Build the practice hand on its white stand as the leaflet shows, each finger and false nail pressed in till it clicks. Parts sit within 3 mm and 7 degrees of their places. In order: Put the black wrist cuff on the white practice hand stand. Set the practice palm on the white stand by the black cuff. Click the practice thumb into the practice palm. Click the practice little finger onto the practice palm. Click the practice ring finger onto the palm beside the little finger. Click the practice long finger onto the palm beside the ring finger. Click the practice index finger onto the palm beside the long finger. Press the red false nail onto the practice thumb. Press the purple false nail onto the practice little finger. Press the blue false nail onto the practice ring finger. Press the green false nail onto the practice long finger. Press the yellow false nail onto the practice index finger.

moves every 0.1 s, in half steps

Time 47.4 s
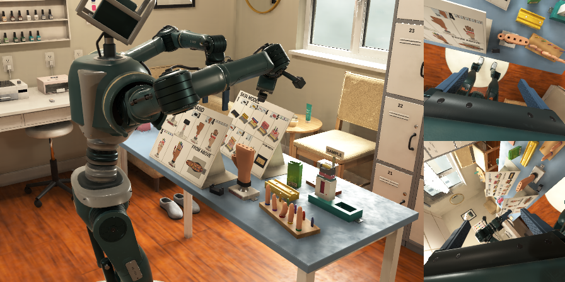C520 R543575589505538592467588465110e483563493 L505615653500600500559500419110e460565713

R540414506583536551500e499584472
R546418499584532559500e508592481
R553428493584526567500
R559444494581520575500
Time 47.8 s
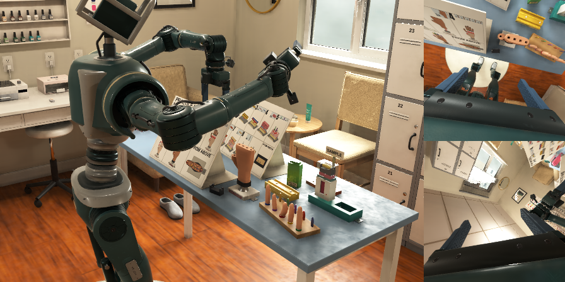C520 R554559589522483596428564528110e484581489 L505615653500600500559500419110e460565713

R562462502576512580500e537586516 Le500500500
R562486519569504588500e549582529
R558504542561494593500e556572540
R554528564550488598500e559560548
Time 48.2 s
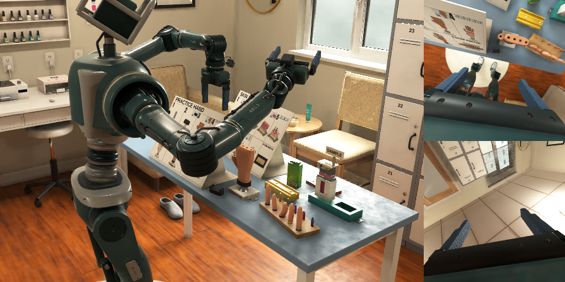C520 R567557595543461582410487541110e494599494 L505615653500600500559500419110e460565713

R546548581538484598500e562542557
R538568594524484599500e560526557
R534584596510486600500e558508558
R529598589498490596500e554492558
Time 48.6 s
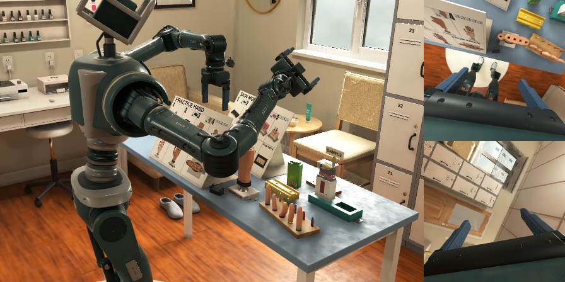C520 R575572616554487583442423526110e507605507 L505615653500600500559500419110e460565713

R522608575488498593500e547478551
R519612554479506588500e541468547
R513612533473510584500e536460542
R503606514470514579500e532454542
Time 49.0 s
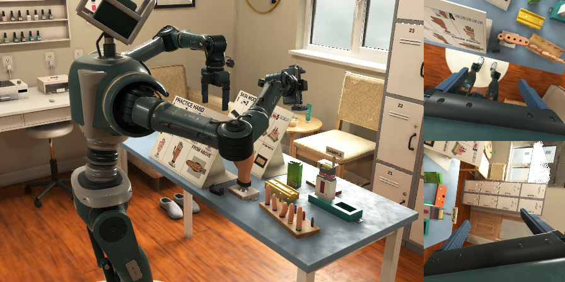C520 R578596627550535579500409540110e516599518 L505616653500600500559500419110e460565713

R492594497466520573500e526448537
R484578482463522567500e523446535
R479564470462524560500e517446534 Le500498500
R476550461462526554500e513444531
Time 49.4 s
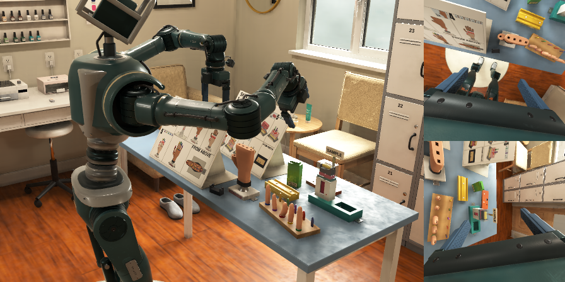C520 R574613623535575556548434558110e521587525 L505616653500600500559500419110e460565713

R475534453463526546500e509446529
R473518449464526540500e505446527
R474508445466528537500e500448520 L500500500
R476496445469528531500e498454518
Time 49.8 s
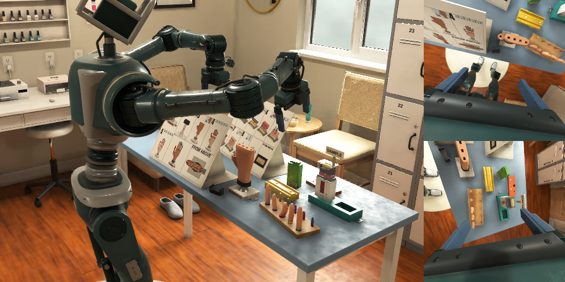C520 R569616612518594529575468557110e522576530 L505615653500600500559500419110e460565713

R477488449471526525500e496454518
R479486454474522521500e496458518
R480482458476520520500e495466514
R484482462480518516500e495472512
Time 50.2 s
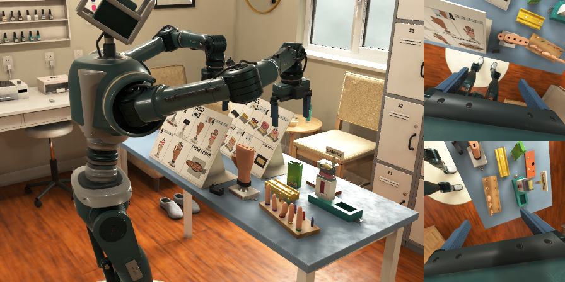C520 R564612602506599509588491547110e521567533 L505615653500600500559500419110e460565713

R487482469485516512500e495478508
R488484477487512509500e495482506
R491488485491508505500e495482506
R495494491496504504500e498490504
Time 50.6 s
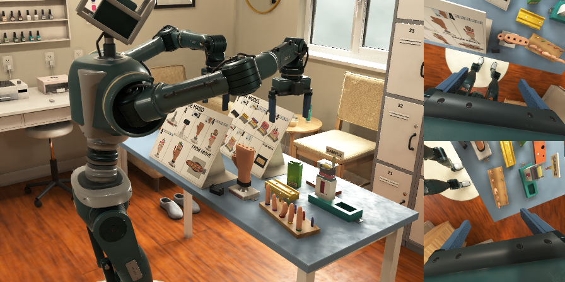C520 R562609597500600501591499540110e520563534 L505615653500600500559500419110e460565713

R498498496498502502500
hold
hold
hold
R500518502500498500460 L480500502
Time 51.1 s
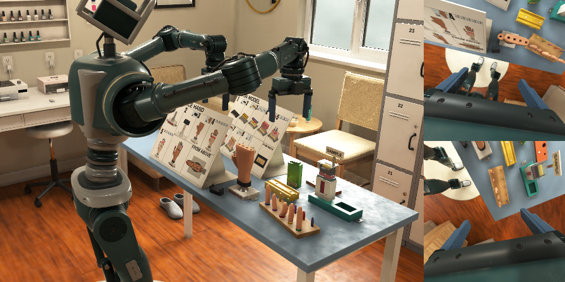C520 R562609597500600500592500540110e520563535 L505615653500600500559500419110e460565713

R502540502500498500460 L459500504
R504566502500500500460 L441500506
R506586505500500500460 L433500507
R506602505500498500460e512536501 L441500506
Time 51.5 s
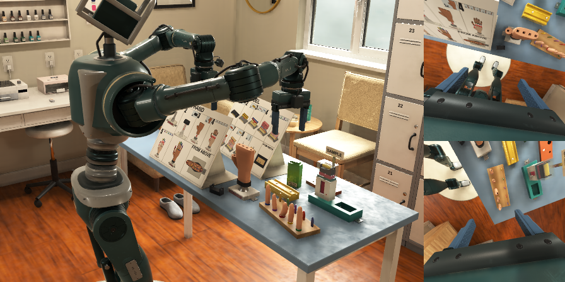C520 R563623598500600500591500541082e522568534 L493615654501600500559500419110e454565719

R508612505500498498460e512540503 L457500504
R508616505500498498463e513542509 L478500502
R508616505e513544513
R508612505e511544513
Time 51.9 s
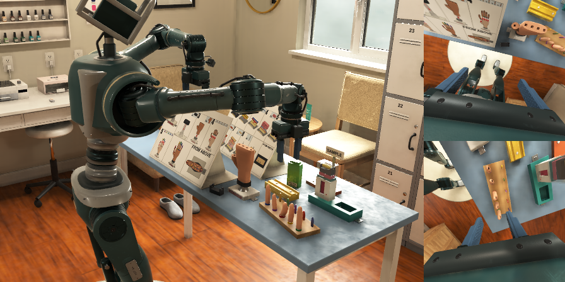C520 R564647599500600500591500542046e524577536 L487616654500600500559500419110e451565721

R506606505e512546519
R506590505500498498500e508540517
R504576502e505534513
R500556500
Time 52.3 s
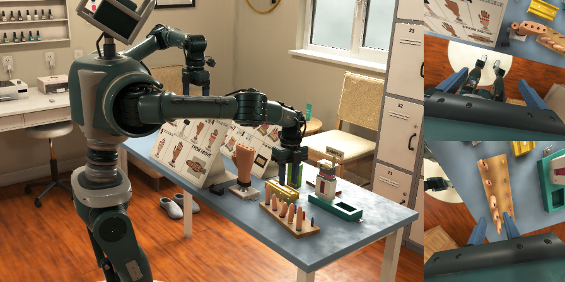C520 R565668600501600499590499543036e527586540 L488616654500600500559500419110e451565721

R500538500
R500518500
R500506500
hold
hold
